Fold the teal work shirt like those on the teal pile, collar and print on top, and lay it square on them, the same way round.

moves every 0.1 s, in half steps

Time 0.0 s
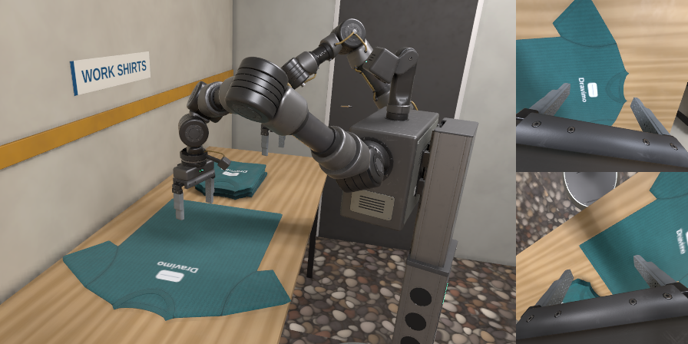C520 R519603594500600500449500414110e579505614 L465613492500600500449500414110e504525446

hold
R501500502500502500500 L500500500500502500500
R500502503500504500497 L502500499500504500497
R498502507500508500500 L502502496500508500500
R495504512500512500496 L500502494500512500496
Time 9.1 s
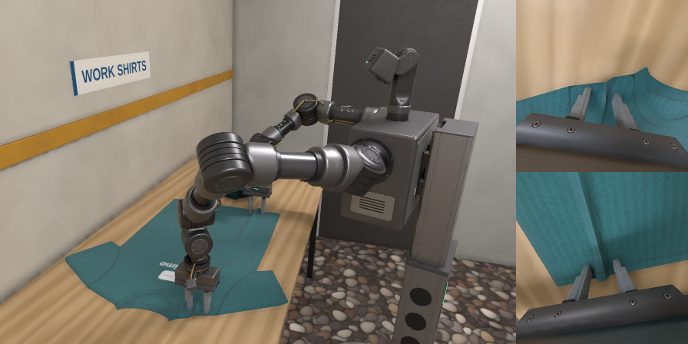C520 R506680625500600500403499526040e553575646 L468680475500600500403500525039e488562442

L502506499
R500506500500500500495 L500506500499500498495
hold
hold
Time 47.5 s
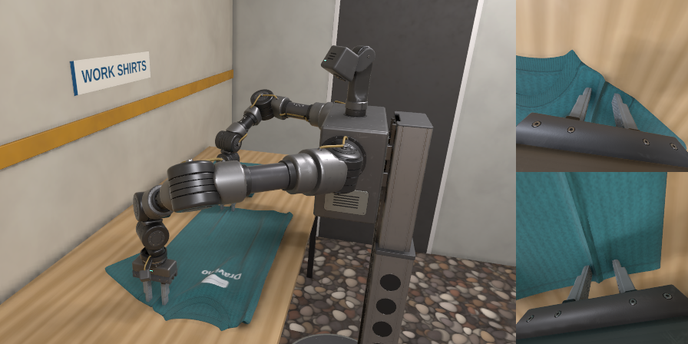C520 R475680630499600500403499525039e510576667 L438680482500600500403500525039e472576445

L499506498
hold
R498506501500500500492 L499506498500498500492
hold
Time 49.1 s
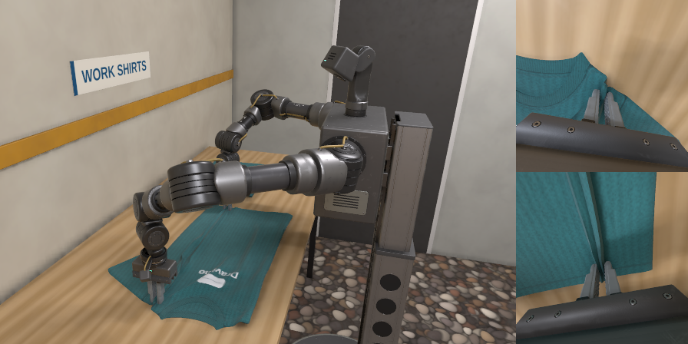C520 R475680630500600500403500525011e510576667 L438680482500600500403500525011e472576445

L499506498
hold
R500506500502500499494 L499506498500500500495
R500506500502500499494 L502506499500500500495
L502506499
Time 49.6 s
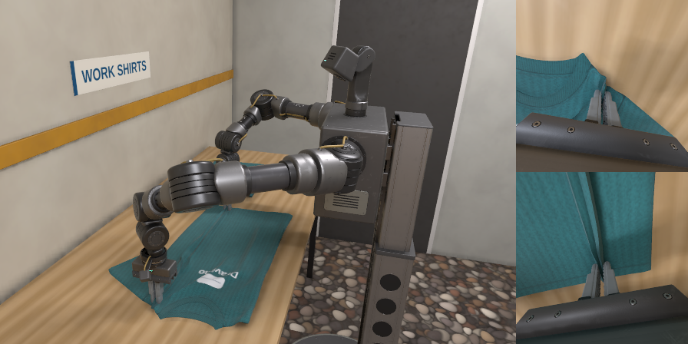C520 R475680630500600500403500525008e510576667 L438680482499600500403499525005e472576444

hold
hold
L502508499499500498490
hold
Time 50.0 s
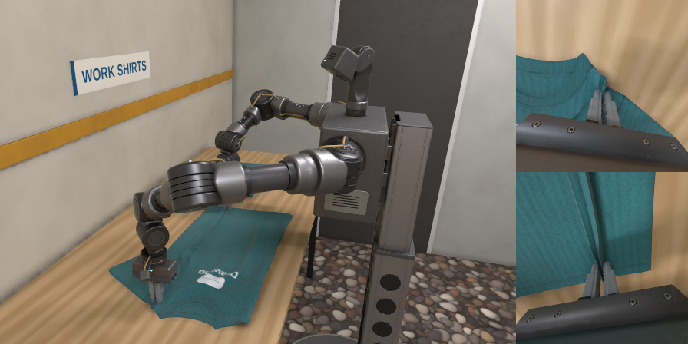C520 R475680630500600500403500525008e510576667 L438680482500600500403500525004e472576445

L502506499
hold
hold
R501504502
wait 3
R501502502499502498500 L502504499
R501498502 L502500499
R503490500 L503492497499500498500
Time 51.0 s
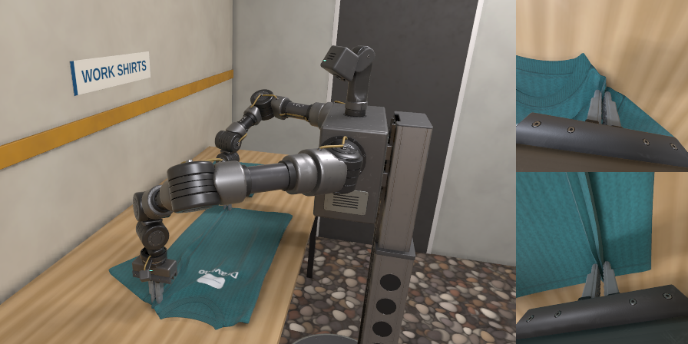C520 R476680631500600500403500525008e510576667 L438680482500600500403500525004e472576445

R506482500 L505482496
R507472499499500498500 L506472498500500497500
R510464499 L509464498
R511456498499500496500 L510458497499500496500
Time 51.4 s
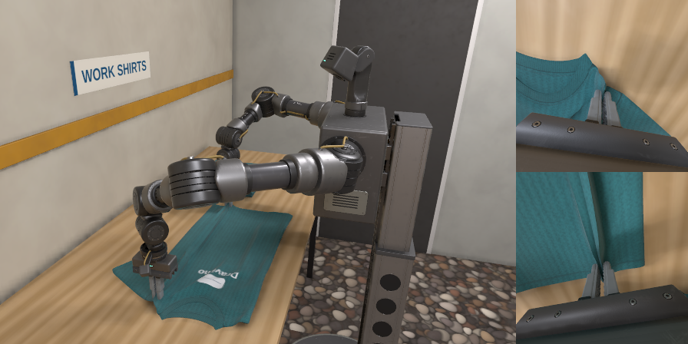C520 R477675630501600499403501525008e511572669 L439675482502600500403502525004e473573443

R516452497 L512452495
R519448497499500496500 L516448494499500496500
R521446497499500493500 L520444493498500494500
R523444496499500493500 L523442493496500493500
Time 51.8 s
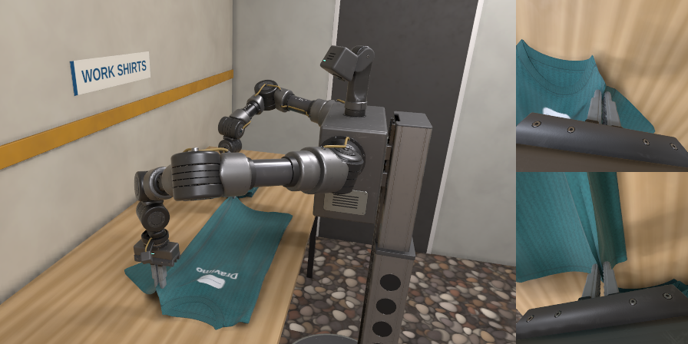C520 R480664630505600498403505525008e514565670 L442665481504600499403505525004e475567441

R525444495499500493500 L525444492496500493500e510462494
R527446495498500491500 L526448494498500491500
R529446494498500491500 L528448492498500491500
R530448492498500491500 L529448491498500491500
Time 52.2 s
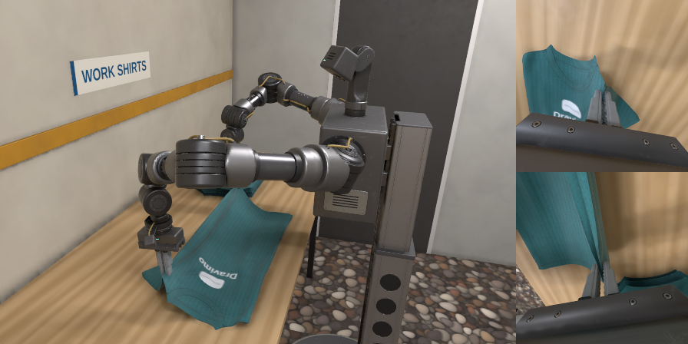C520 R486653629510599497404510525008e516558672 L447653479510599497404510525004e477561439

R530450492498500491500 L531448490498500491500
R533452493498500491500 L532450491498500491500e515462495
R536452493498500491500 L535452491498500491500e517454496
R538454492498500491500 L539454490498500491500e517458496
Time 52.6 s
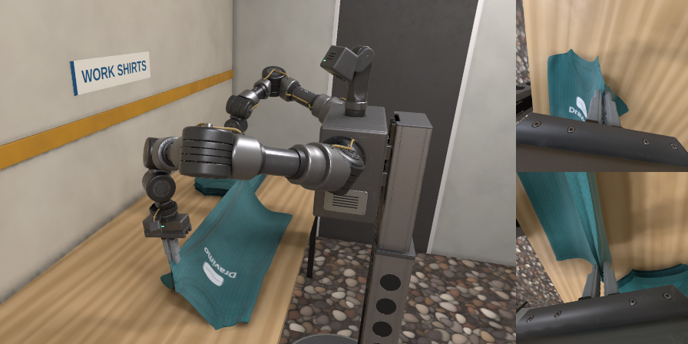C520 R492643627515599496404516525008e520552673 L454643477515599496404516524004e481553437

R539456490498500491500e517466501 L542456490498500491500e519462494
R541458489498500491500e519458497 L542458490497500490500e520462496
R543458489497500490500e520452496 L541460489497500490500e520464496
R543460489497500490500e520460499 L542460488497500490500e522464495
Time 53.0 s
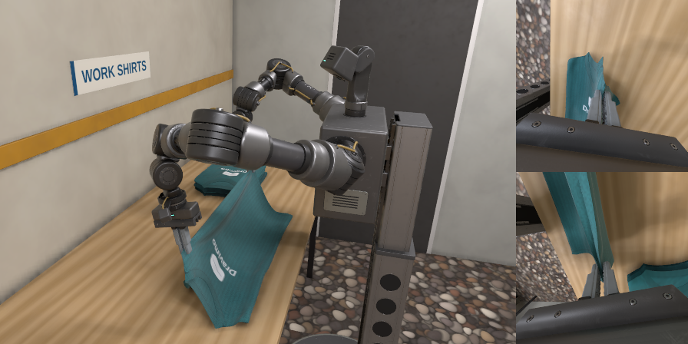C520 R501634625521598494406522525007e524543673 L462634475521598494405522524004e485546436

R545462491498500489500 L545462488497500490500e523464493
R546466489498500489500 L546466489497500490500e522472492
R548470488497500490500 L548470488498500489500e521478490
R552472487497500490500 L552472487498500489500e524478488
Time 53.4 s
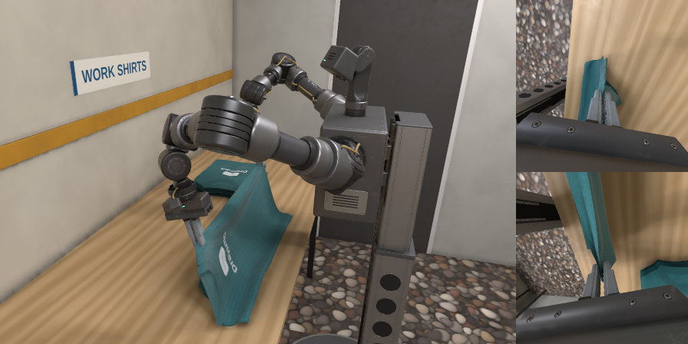C520 R510627622528596492407529524007e528538674 L471627473528596493407529524004e490540434

R554474486498500489500 L552474487498500489500e525472492
R554474486498500489500 L554474486497500490500e523476493
R552478487498500489500 L554476486497500490500
R554480486497500490500 L554480486498502489500
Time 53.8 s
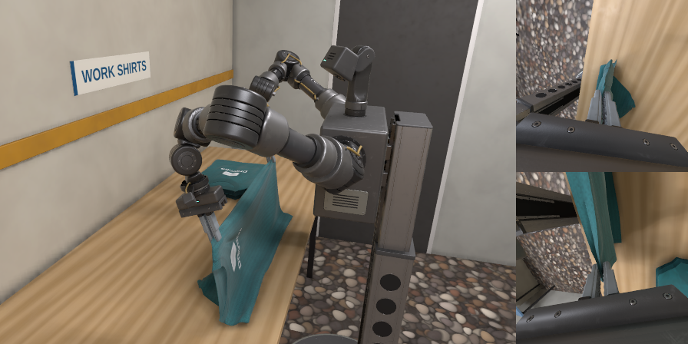C520 R521622620535593491410536524007e531536676 L482622470534594491409535523004e495535431

R554484486497500490500 L554484486497500487500
R554486486497500490500 L552488487497500490500
R551490488498500489500 L551490488497500490500
R546492489498500491500 L546492489498500491500
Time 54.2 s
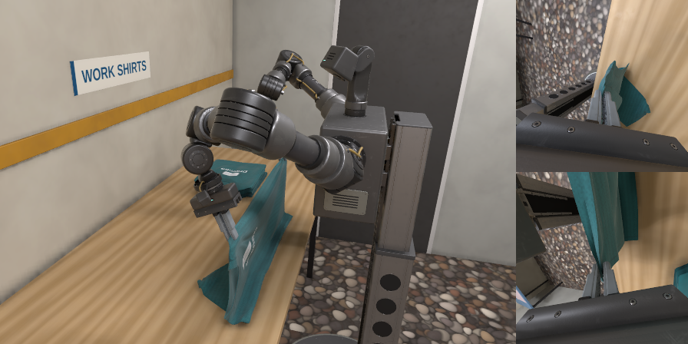C520 R532619617541591489412542523007e534536678 L493619467541591489412542522004e498536427

R539496490498500491500 L539494490498500491500
R530496492 L530496492e512498492
R522498495499500496500 L523498493499500496500e509496495
R516498497 L517498496
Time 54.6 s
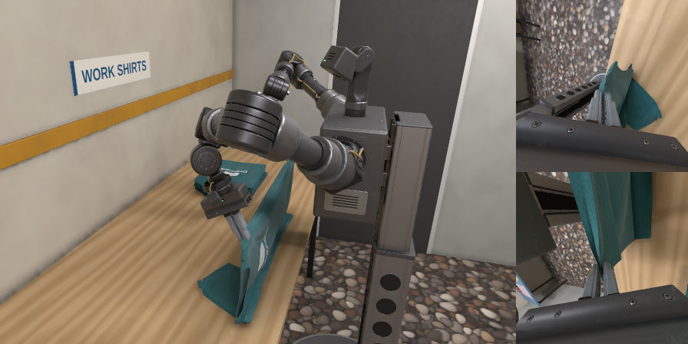C520 R538618615544589488414546522007e535537680 L500619466545589488414546522004e501536425

R511498498499500496500 L510498497
L504500499499500498500
R502500499
R500500500500500500500
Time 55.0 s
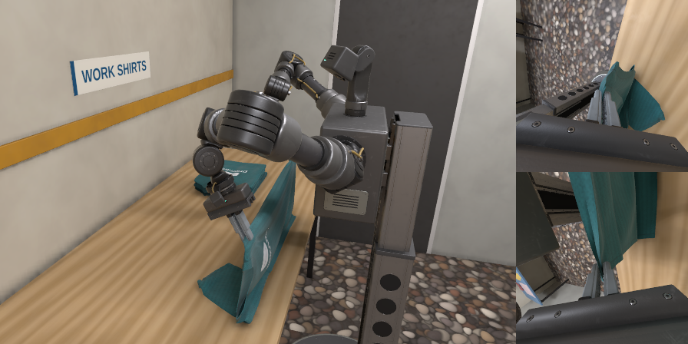C520 R540618615546588488415547522007e535537680 L501619465545588488414547522004e501536424

hold
hold
R500500500
hold
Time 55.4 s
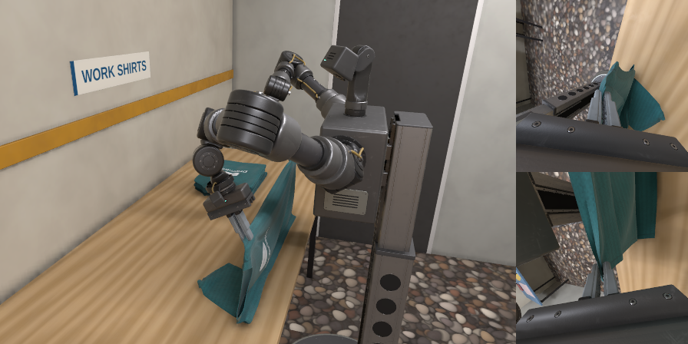C520 R540618615545588488415547522007e535537680 L501619465545588488414547522004e501536424

hold
hold
hold
hold
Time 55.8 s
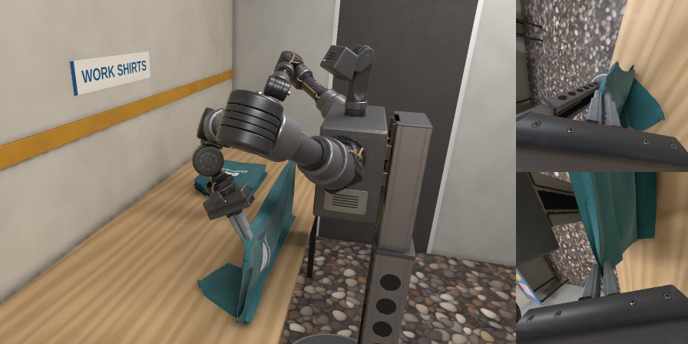C520 R539618615546588488415547522007e535537680 L501619465545588488414547522004e501536424

hold
hold
hold
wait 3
R500502500 L500500500
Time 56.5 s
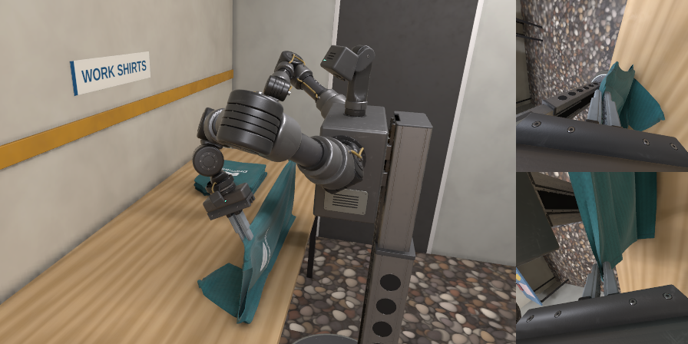C520 R539618615546588488415547522007e535537680 L501619465545588488414547522004e501536424

R498504501501500502500 L497504500501502502500
R494508502501500504500 L493508501
R491512502501500504500 L491512502503500503500
R487518503502500506500 L487516503502500506500
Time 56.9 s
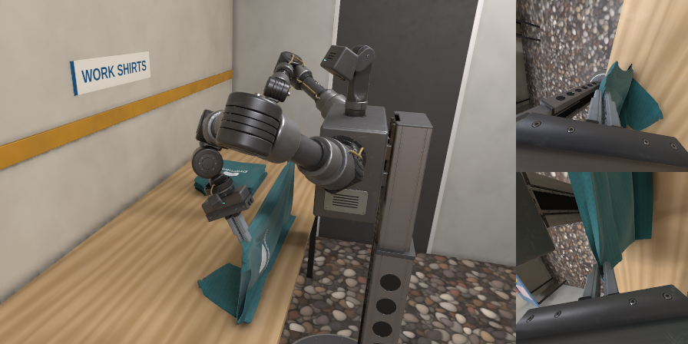C520 R538620615543589488414545523007e534538680 L500620466544589489414545523004e501537424

R484522506502500506500e492502494 L484520506502500509500
R481526506502500509500 L481524506502500509500
R478528505502500511500 L478528505502500511500
R477530507503500513500 L475530505503500513500
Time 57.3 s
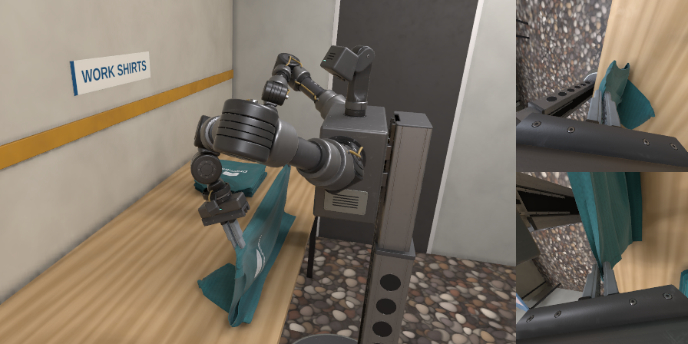C520 R534626616537592490411539523007e532539679 L495626467537592490411539523004e499540424

R475530508503500513500 L474528506503500513500
R474530506503500513500 L474528506503500513500
R472530508503500513500 L475528508503500513500
R474530506503500513500 L477530507502500511500
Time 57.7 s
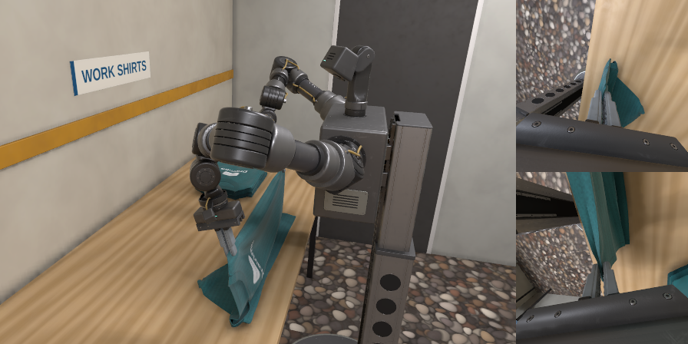C520 R529632617529595492408530524007e529542678 L490632468529595492408530524004e498543423

R474530506503500513500 L477530507503500510500e493510501
R475532508503500510500 L477532507503500510500
R477534507503500510500 L478532505503500510500
R477532507502500509500 L478532505502500509500
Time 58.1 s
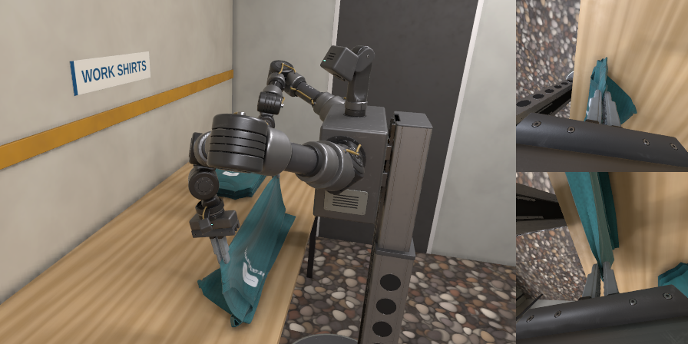C520 R524639619522597494406523525007e526546677 L486638469523597494406523525004e496546423

R477532507502500509500 L478532505501500510500
R475532508502500509500 L478532505502500511500e489534493
R474532506503500510500 L478532505503500510500
R475532505503500510500 L478534505502500509500
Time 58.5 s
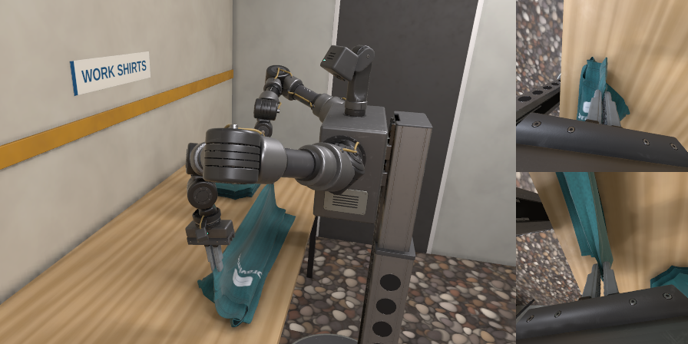C520 R518645620516599496405517525007e523551677 L481645471516599496405517525004e493551423

R477532504502500509500e489518496 L478534505502500509500
R475534508502500509500e490518498 L478532505502500509500e490526498
R475532508502500509500 L478530505502500509500e492532497
R477532507501500507500 L478530505501500507500e489530499
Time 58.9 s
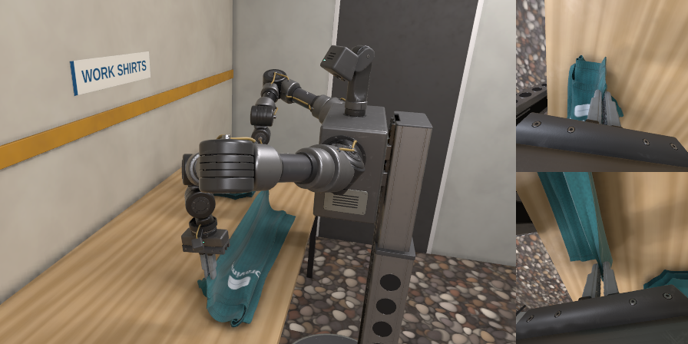C520 R513652621511599497404511525007e521555676 L477652472511599497404511526004e491556423

R474530506501500504500 L475532505e485522505
R472530508 L474532506e480516514
R471528509499500498500 L472528508500500497500e479518518
R471528509498500494500 L472526508499500496500e476526521
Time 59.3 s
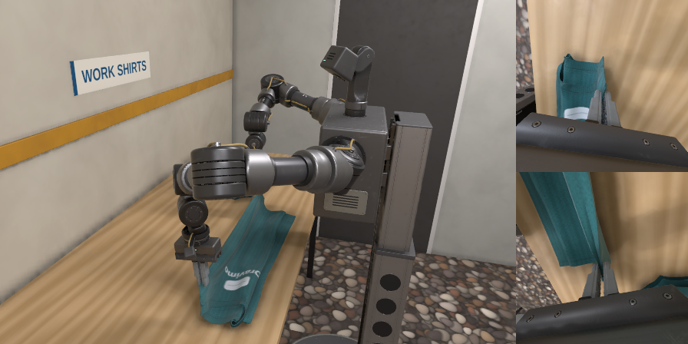C520 R508658623511599497404511525007e519560676 L471658473512599497404512525004e487561426

R470526508498500491500 L472526508499500493500
R470526508498500491500 L472528508498500491500
R470526508498500491500 L472528508497500490500
R471526509498500491500 L472526508497500490500
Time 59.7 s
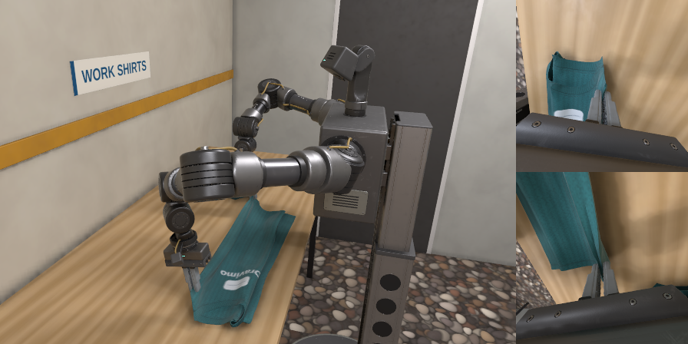C520 R502664624518598495405518525007e517565674 L465664475518598495405519525004e481565432

R471524509498500491500 L472524508497500490500
R470524508498500489500 L471524506497500490500
R468522509497500487500 L470522508498500489500
R467520507497500487500 L468522509497500487500
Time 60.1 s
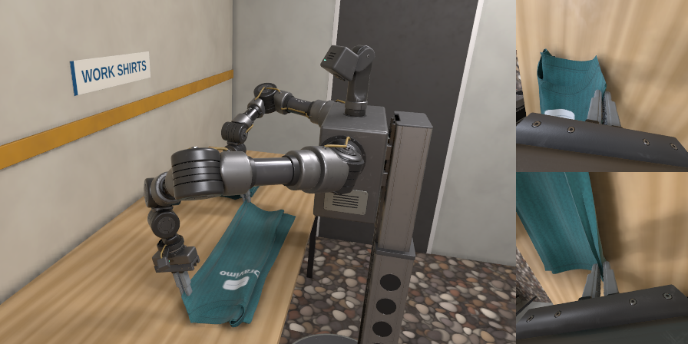C520 R495669626526596493407527524007e513569670 L459669476527596494407527525004e475568441

R468520509495500485500 L468520509495500485500
R468520509496500483500 L468518506494500484500
R468518509496500483500 L468516506496500483500
R470514508497500484500 L472516508495500485500
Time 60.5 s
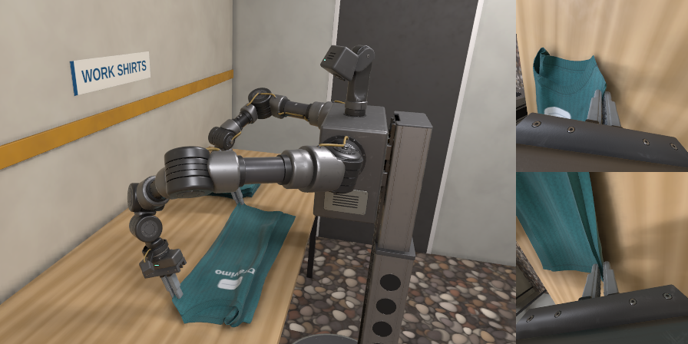C520 R489673628537592490411539523007e508573663 L453673478538592491411539523004e468572453

R474512506497500487500 L475514508497500487500
R481510506498500489500 L481510506495500488500
R485510505498500491500 L484506503497500490500
R490506503 L490504503
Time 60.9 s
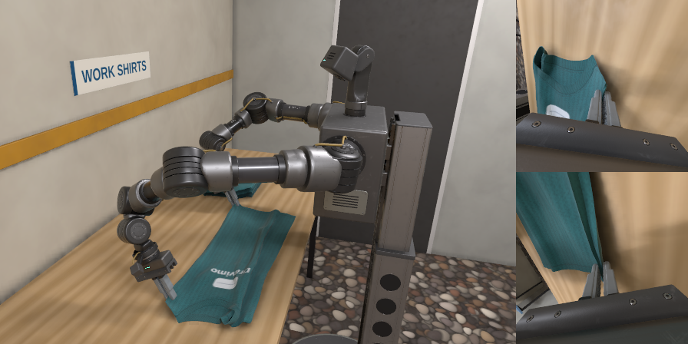C520 R485675629544589488414546522007e503577655 L449675479545589489414546522004e464576465

R494504502500500497500 L494502502
R498500501 L499502498499500498500
hold
hold
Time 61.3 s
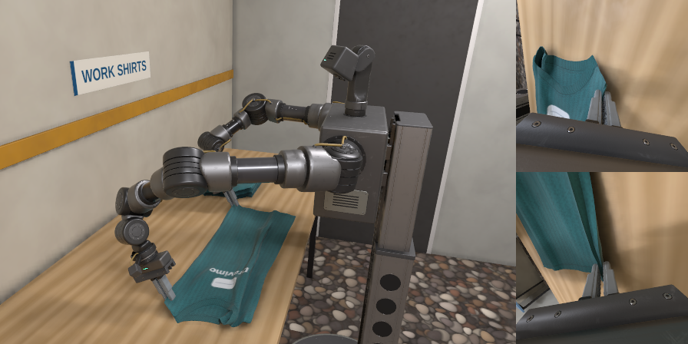C520 R484675629545589489414546523007e502578653 L448675479546588488415547522004e463577467

hold
R500500500499500498500
hold
hold
hold
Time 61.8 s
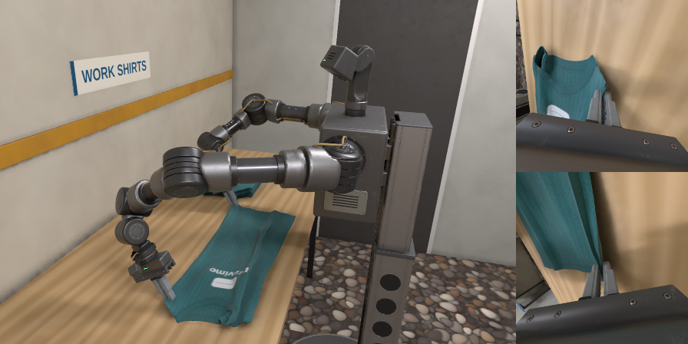C520 R484675629545588488415547522007e502578653 L448675479546588488415547522004e463577467

hold
R498500501 L498498501
R496500501 L494500502
R493500501 L487500503
R491502502 L485502505
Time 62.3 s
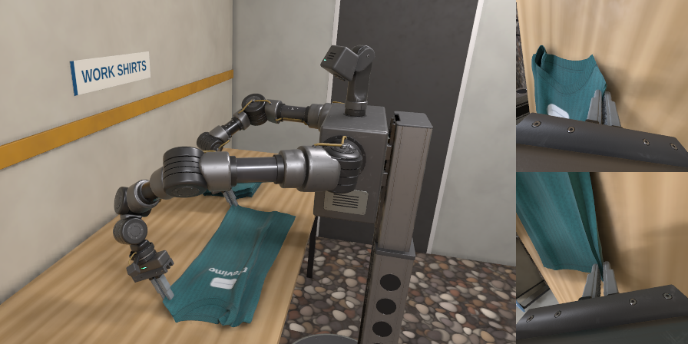C520 R483675629545588488415547522007e502578652 L447675480546588488415547522004e463577469

R490502503 L483500504
R490502503 L483500504
R490502503 L483500504
R490502503 L484502503
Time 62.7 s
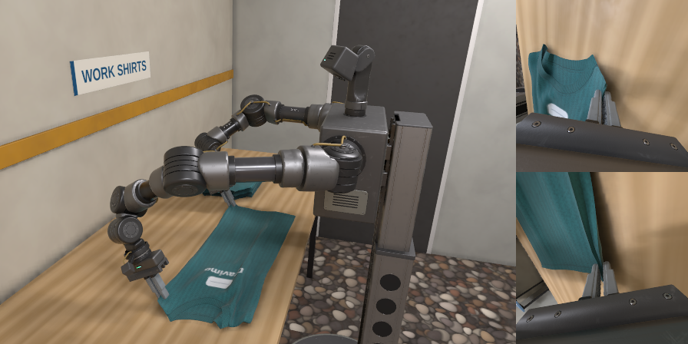C520 R481676630546588488415547522007e501579650 L443675481546588488415547522004e462579474

R491500502 L487502503
R494500502 L491500502
hold
hold
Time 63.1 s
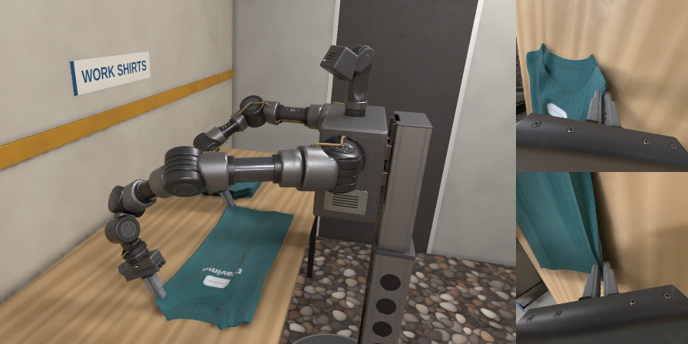C520 R480676630545588488415547522007e500579648 L442675481546588488415547522004e462580477

hold
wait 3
R497500500 L497500500
R496500501 L494500500
R493500501 L491502502501502502500
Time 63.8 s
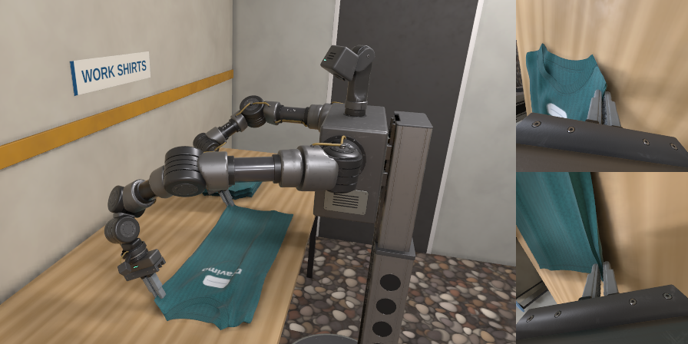C520 R479676630545588488415547522007e500579648 L441675481545588488415547522004e462580478

R491500502 L489502502
R490500503500500503500 L489500502
R491502502 L490500503500500503500
R493500504 L493500504
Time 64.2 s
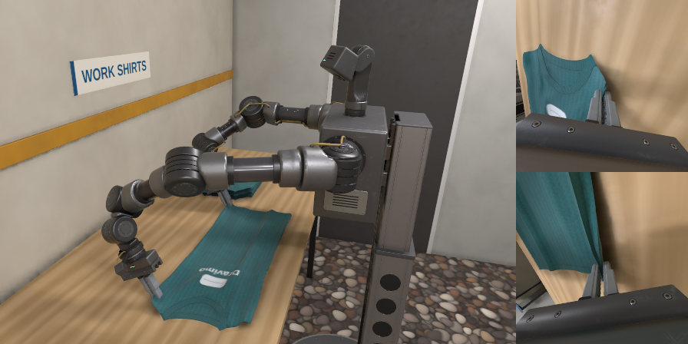C520 R477676631544589488414546522007e500579647 L439676482544589489414546523004e462581479

R494500502 L493500501
hold
hold
hold
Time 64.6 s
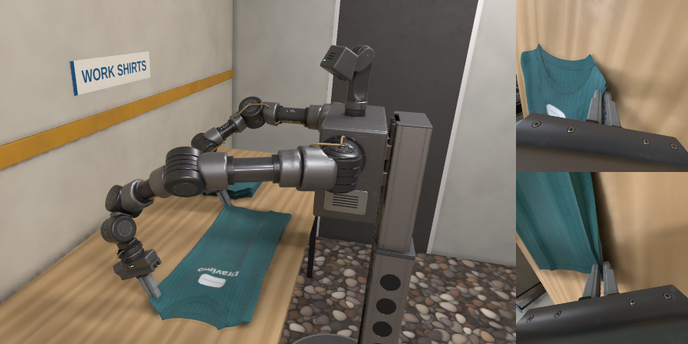C520 R476676631544589488414546522007e499580646 L438676482544589489414545523004e461581480

hold
hold
R503498497501498502518 L503498500500498500521
R506494498 L504494499499498498500
L504494499
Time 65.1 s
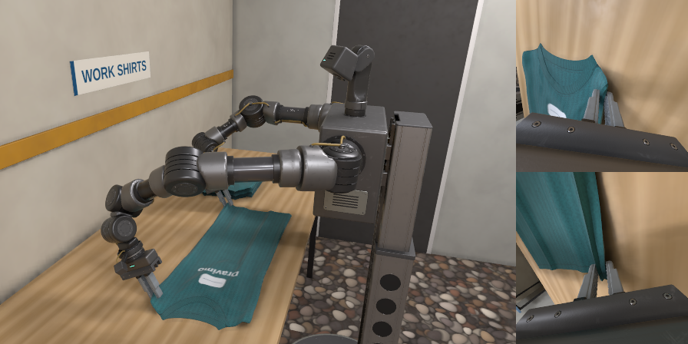C520 R477675631544589489413545522024e500579647 L438675481544589489414546522018e462581480

hold
R500498506501500502500 L499496496501500502500
R499494514501500504500 L492494488501500504500
R497484527501500507500 L483486477502500509500
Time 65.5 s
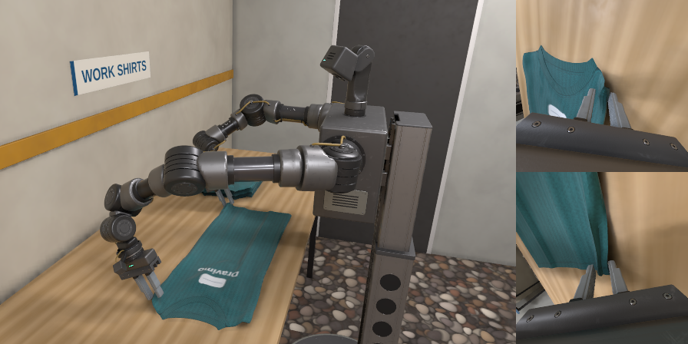C520 R477675633542590489413543522025e500578649 L437674480543590489413544522025e462580478

R497478537503500510500 L480480470502500511500
R497470542505500515500 L477470464505500515500
R500464543506500519504 L480464464506500519503
R502454533505500522500 L487456469505500522500e525440415
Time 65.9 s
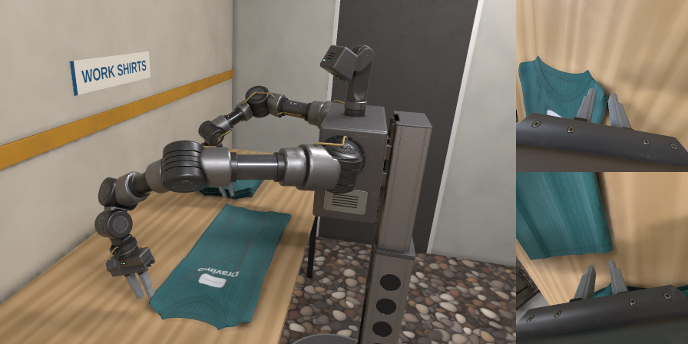C520 R476668641532594493408533523029e505571659 L433668473532594492409533524025e464573468

R507450520505500525509 L496450480505500525508
R510446505505502525500 L505444490505502522500
R511444498505504522505 L511442498507504520505
R512446492506506516500 L514446504507506518500
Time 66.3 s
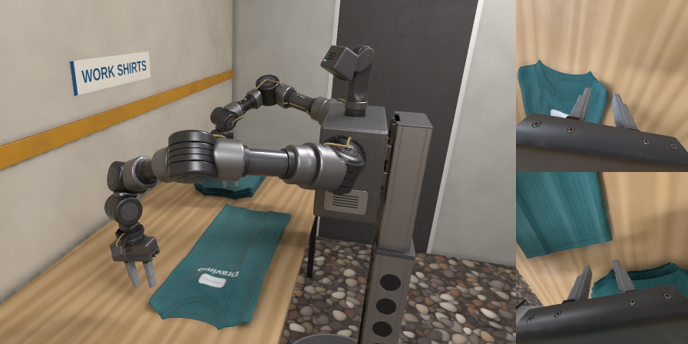C520 R478657642516599496405516526039e515561670 L434657471517598495405518526038e471562451

R511454491505508512500 L514454504505506515500
R508466491502506509500 L511466504503504510500
R506478495502504506500 L507478502502504506500
hold
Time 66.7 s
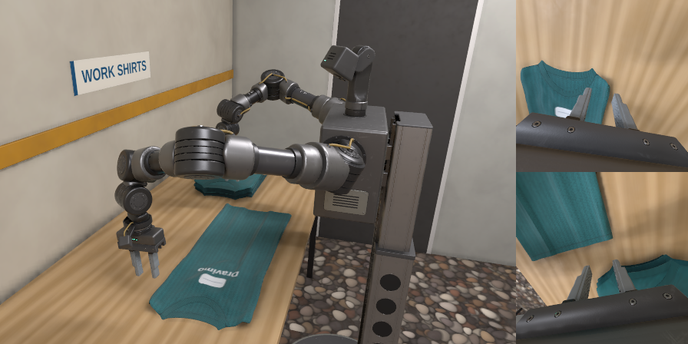C520 R480651641510600498405510530039e519556674 L436651472510599497405510530038e476557443

R499498498500500500500 L501498502500500500503
hold
L500500500
hold
hold
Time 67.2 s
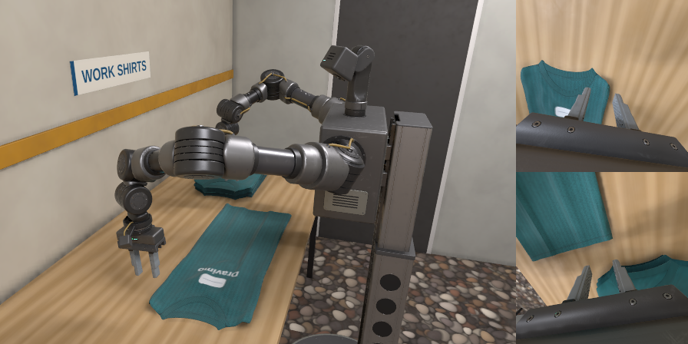C520 R480651640510599498405510530039e519556674 L436651472510599497405510530041e476557443

hold
R503498497500502500500 L503498503500502500500
R505498493500504500503 L504496507500504500500
R507496486501508502500 L505494515500508500500
